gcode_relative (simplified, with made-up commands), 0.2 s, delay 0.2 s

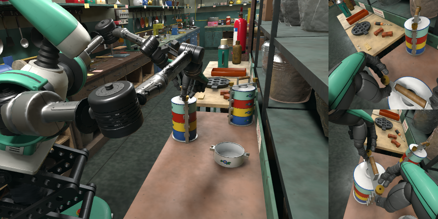R 610 22 212, -24 21 -95, 66 75 0, 26, tips 15 26 124, 24 67 126, 7 67 125, -10 41 65, -22 40 58. L 612 150 213, 24 -20 -95, -64 -77 0, 26, tips 14 -27 124, 24 -67 126, 6 -67 126, -10 -40 65, -21 -40 59. Base. Camera 434 -803 507, 10 92 -38, 99 -13 -6

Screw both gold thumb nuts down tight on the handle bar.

T1 G91 G1 X0.0 Y0.0 Z0.0 A0.0 B0.0 C0.0 S26.7
T2 G91 G1 X0.2 Y0.0 Z0.3 A0.0 B0.3 C1.3 S26.1
